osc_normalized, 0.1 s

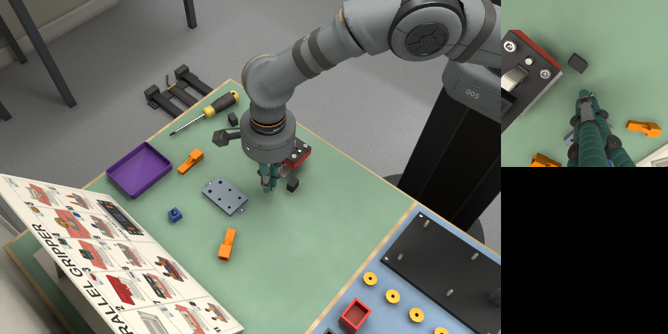R 472 -254 36, 1 1 -100, 5 100 1, 6. Base. Camera 840 80 809, -40 -41 -82, -69 72 -3

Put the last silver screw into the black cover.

[-0.004, 0.002, 0.004, 0.008, -0.003, -0.235, 0.99, 0.000, 0.000, 0.000]
